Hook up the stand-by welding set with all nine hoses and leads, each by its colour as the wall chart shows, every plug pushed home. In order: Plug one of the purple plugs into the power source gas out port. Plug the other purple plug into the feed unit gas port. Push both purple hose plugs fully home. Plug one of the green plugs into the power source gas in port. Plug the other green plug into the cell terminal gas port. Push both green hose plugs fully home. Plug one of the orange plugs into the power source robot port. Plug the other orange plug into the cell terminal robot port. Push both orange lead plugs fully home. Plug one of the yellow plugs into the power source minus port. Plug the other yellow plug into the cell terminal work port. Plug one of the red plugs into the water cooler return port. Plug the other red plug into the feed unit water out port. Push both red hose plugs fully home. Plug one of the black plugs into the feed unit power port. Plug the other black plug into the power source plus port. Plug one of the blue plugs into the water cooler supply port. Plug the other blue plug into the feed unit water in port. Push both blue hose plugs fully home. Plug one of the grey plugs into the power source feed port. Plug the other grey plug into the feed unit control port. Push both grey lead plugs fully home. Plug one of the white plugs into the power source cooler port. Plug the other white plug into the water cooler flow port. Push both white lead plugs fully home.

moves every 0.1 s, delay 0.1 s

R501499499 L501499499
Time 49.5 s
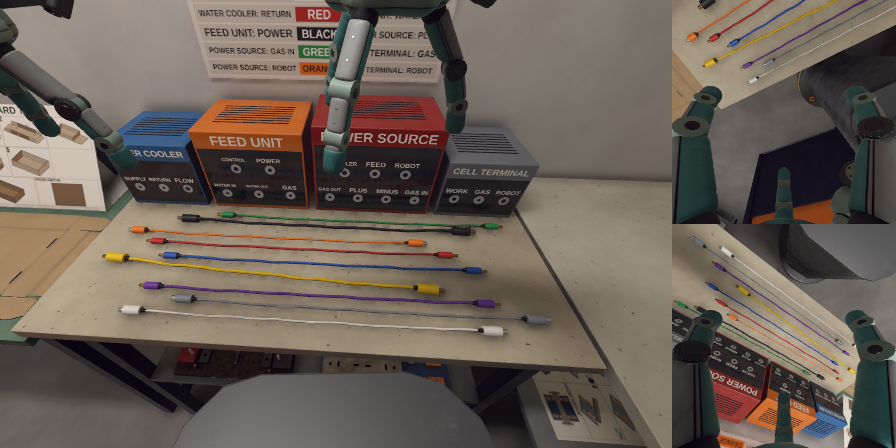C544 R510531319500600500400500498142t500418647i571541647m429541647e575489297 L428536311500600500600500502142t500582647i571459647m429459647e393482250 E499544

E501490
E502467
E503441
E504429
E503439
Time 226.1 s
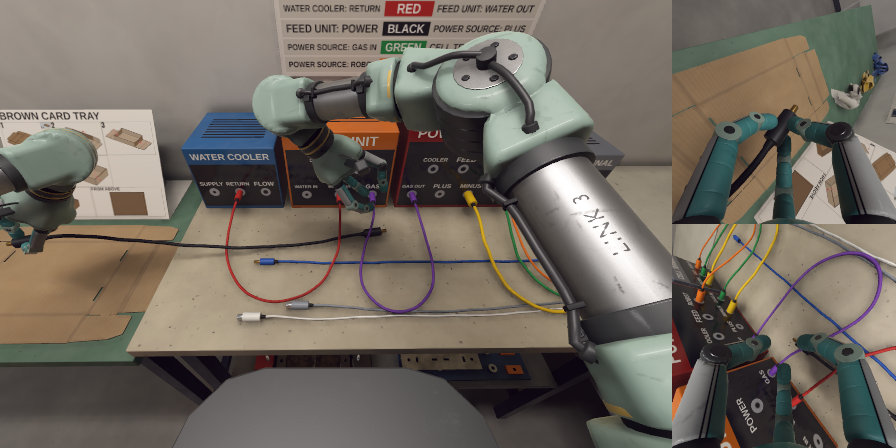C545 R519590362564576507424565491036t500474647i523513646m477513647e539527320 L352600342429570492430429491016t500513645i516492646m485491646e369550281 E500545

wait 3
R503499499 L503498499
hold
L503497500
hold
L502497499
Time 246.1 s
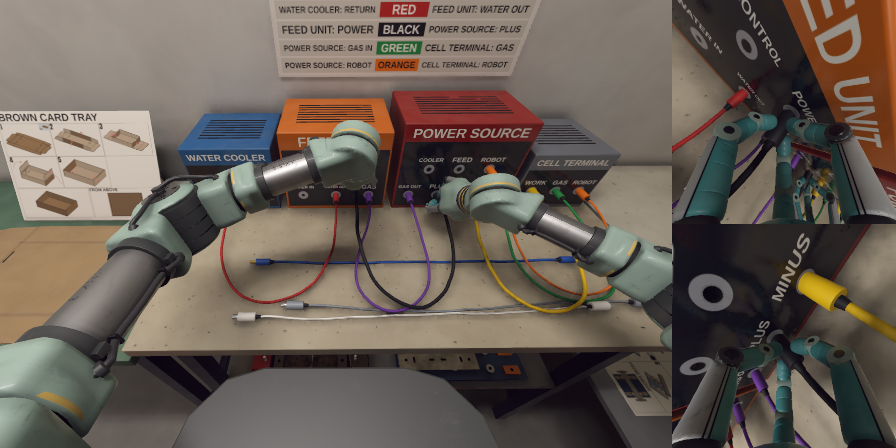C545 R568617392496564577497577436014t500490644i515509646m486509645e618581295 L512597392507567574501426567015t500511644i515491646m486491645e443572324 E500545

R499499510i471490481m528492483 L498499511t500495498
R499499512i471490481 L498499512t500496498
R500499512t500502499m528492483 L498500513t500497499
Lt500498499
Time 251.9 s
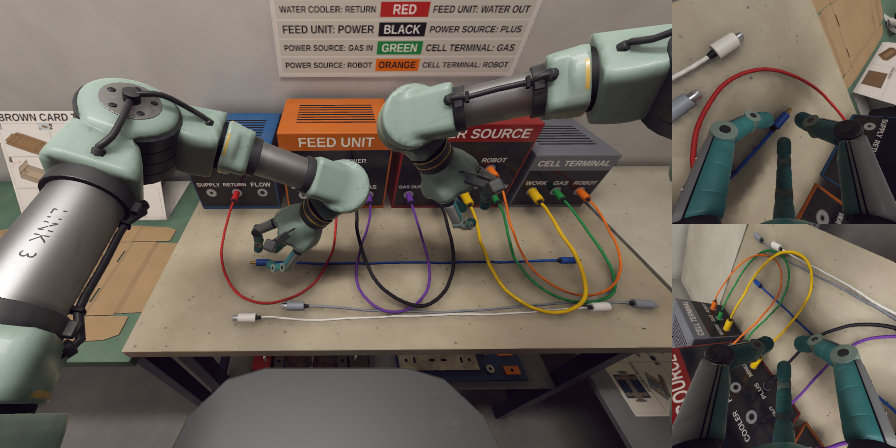C545 R563589348565576503424565497028t500478646i519511647m481511647e583519314 L465615344436576504424435504029t500523647i519489647m481489646e442539324 E500545

hold
R499500498500501500500
L499499499
R500499499
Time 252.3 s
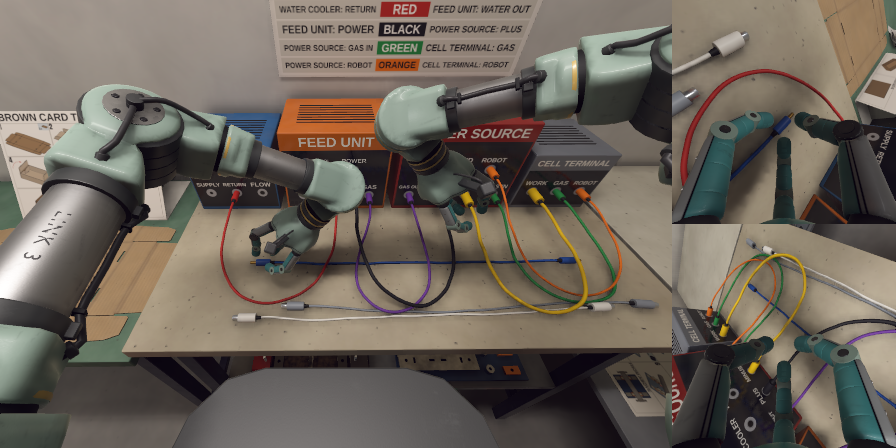C545 R563590348564576501424564500028t500478646i519511647m481511647e582520315 L464617343435576501424435501029t500523647i519489647m481489646e442539324 E500545

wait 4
R500499498
hold
hold
hold
L496503503t500497500i498502500m502501500
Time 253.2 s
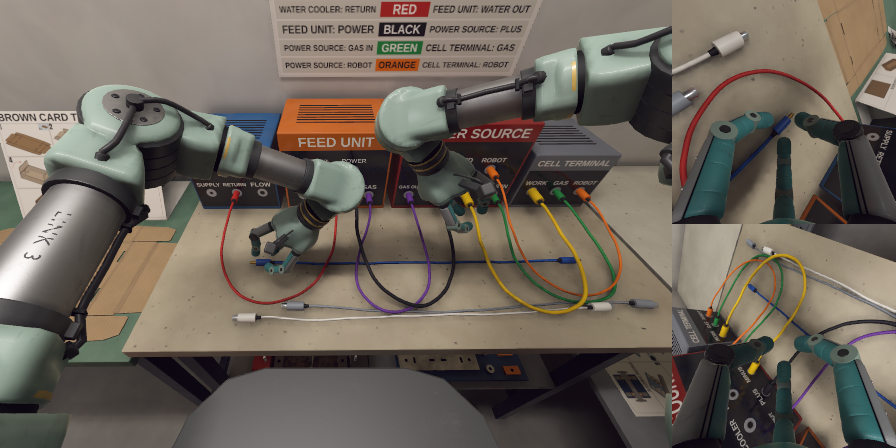C545 R563590348565576501424565500028t500478646i519511647m481511647e582520315 L464617344435576501424435501029t500523647i519489647m481489646e442539324 E500545

L493509508500499499500t500496499i495503498m504502499
L489516513t500497500i498501500m502501500
L488522516500498499500t500497499i496502498m503502499
L489524514t500501500i501499500m499500500
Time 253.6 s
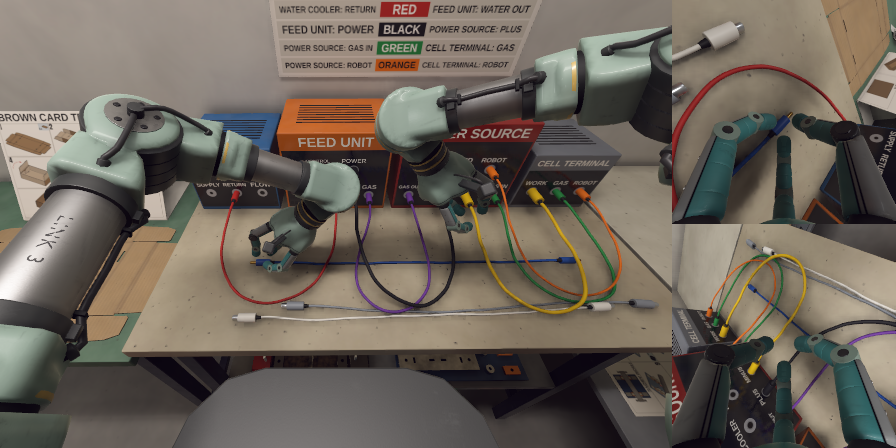C545 R563590348565576501424565500028t500478646i519511647m481511647e582520315 L462621347436577500423436501022t500519646i516491646m483490646e440544324 E500545

L492524511t500501500i501500500m500500501
L495519505
L497514502
L499508500
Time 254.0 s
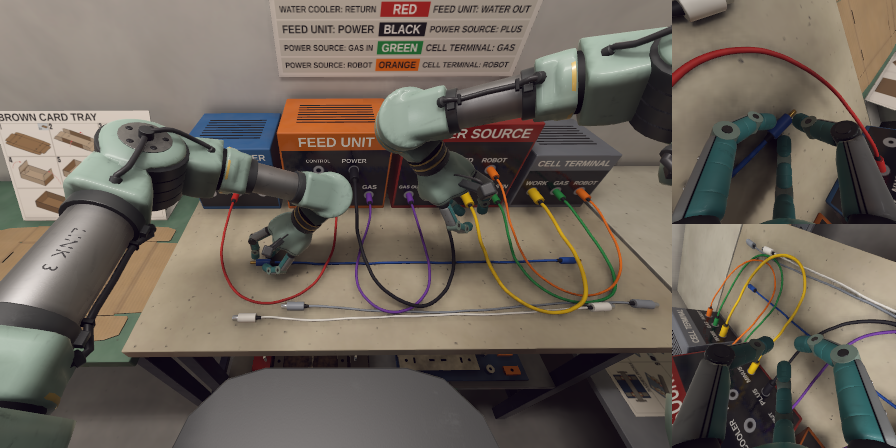C545 R563590348565576501424565500028t500478646i519511647m481511647e582520315 L460627350436577499423436500023t500520646i517491646m483490647e440549325 E500545

Lt500497501i497501501m504502500
Lt500491500i492504500m504502500
L499502498t500495500i496501501m505501500
L499502499t500494500i500498500m501499500
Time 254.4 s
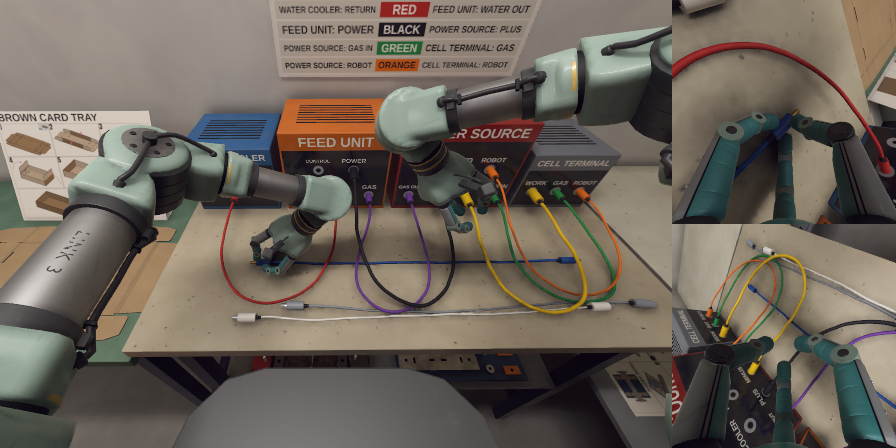C545 R563590348565576501424565500028t500478646i519511647m481511647e582520315 L460628350436577500423436500014t500515647i514494647m486494647e440551325 E500545

Lt500498498i496500498m504500498
Lt500495497i492502496m508502496
Lt500492495i487505494m512505494
L499501498i488504495m511504495
L499500498
L500498498500500501500t500493497
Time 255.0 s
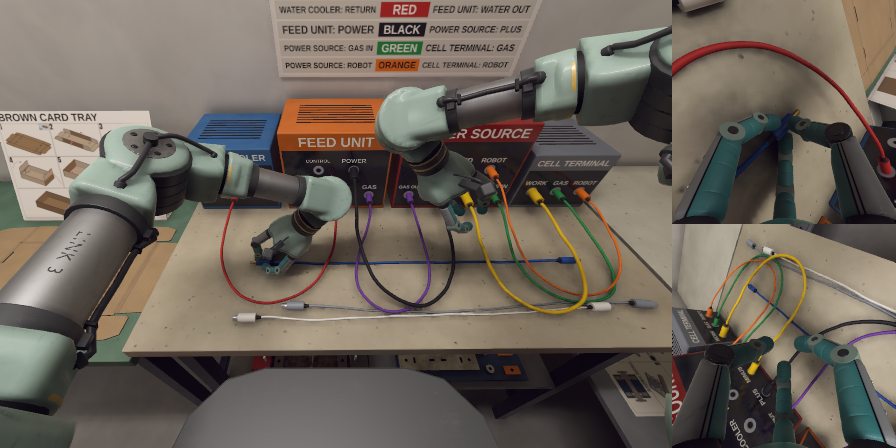C545 R563590348565576501424565500028t500478646i519511647m481511647e582520315 L460629350436577500423436500011t500513646i513495646m487495646e440551325 E500545

L501494498500500503500
L502491498500500505500
L502489499500500506500t500496498m512504494
L503487499500500507500i488504494
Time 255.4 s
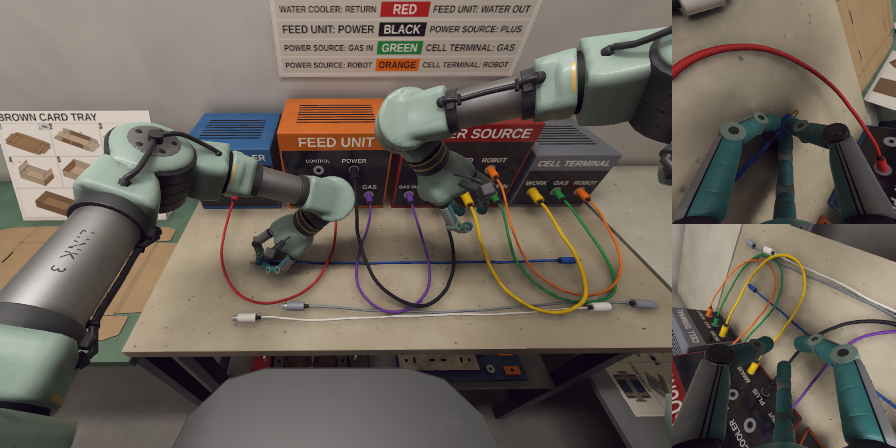C545 R563590348565576501424565499028t500478646i519511647m481511647e582520315 L460627350433574500426433500009t500510644i513495646m487495646e443550325 E500545

L503486499500500506500t500498499m513504494
L503489499500500505500
Li487503494
L500496499m513503494
